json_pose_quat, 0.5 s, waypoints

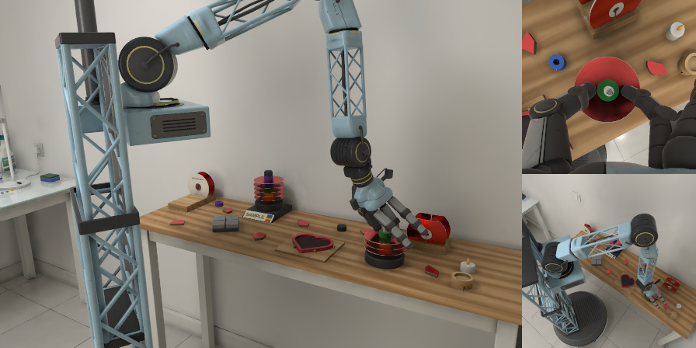R 653 -239 906, 46 -1 -89, 4 -100 3, 40, tips 0 -33 176, 30 125 157, 0 30 178, -30 124 157. Camera -196 -1181 1403, 42 87 -25, 90 -44 -3
{"arm": {"position": [0.653, -0.239, 0.906], "rotation": [0.011, 0.972, 0.022, 0.235], "gripper": 0.040, "thumb": [0.000, -0.033, 0.176], "index": [0.030, 0.125, 0.157], "middle": [0.000, 0.030, 0.178], "ring": [-0.030, 0.124, 0.157]}}

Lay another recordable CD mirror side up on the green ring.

{"arm": {"position": [0.652, -0.239, 0.916], "rotation": [0.009, 0.972, 0.022, 0.235], "gripper": 0.048, "thumb": [0.000, -0.038, 0.176], "middle": [0.000, 0.036, 0.178], "ring": [-0.030, 0.125, 0.157]}}
